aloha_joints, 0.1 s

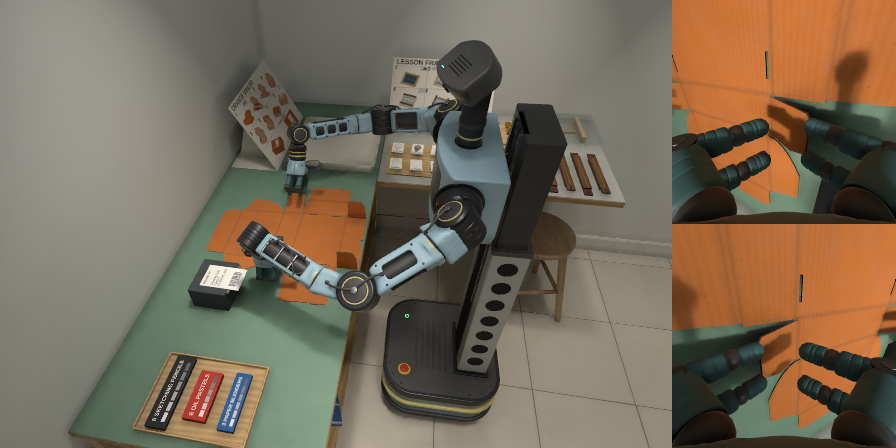R joints 62 36 -61 71 88 -80 -62, 569 -159 40, 1 44 -90, 1 90 44, 29, tips 19 -25 109, 19 21 108, -19 21 108, -19 -25 109. L joints 56 31 -49 70 78 -87 -63, 569 149 40, 0 -44 -90, 0 90 -44, 29, tips 19 25 109, 19 -21 108, -19 -20 108, -19 25 109. Torso joints 625. Base. Camera 212 992 1027, 14 -72 -68, -99 -16 -3
[0.974, 0.537, -0.849, 1.229, 1.362, -1.511, -1.094, 0.26, 0.019, 0.025, 0.109, 0.019, -0.021, 0.108, -0.019, -0.020, 0.108, -0.019, 0.025, 0.109, 1.081, 0.627, -1.058, 1.237, 1.528, -1.405, -1.090, 0.26, 0.019, -0.025, 0.109, 0.019, 0.021, 0.108, -0.019, 0.021, 0.108, -0.019, -0.025, 0.109, 0.625, 0.000, 0.000, 0.000]

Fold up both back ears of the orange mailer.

[0.998, 0.499, -0.841, 1.249, 1.374, -1.523, -1.037, 0.23, 0.019, 0.022, 0.109, 0.019, -0.019, 0.108, -0.019, -0.019, 0.107, -0.019, 0.021, 0.108, 1.103, 0.592, -1.044, 1.258, 1.540, -1.416, -1.033, 0.24, 0.019, -0.023, 0.109, 0.019, 0.019, 0.108, -0.019, 0.020, 0.107, -0.019, -0.021, 0.108, 0.624, 0.000, 0.000, 0.000]
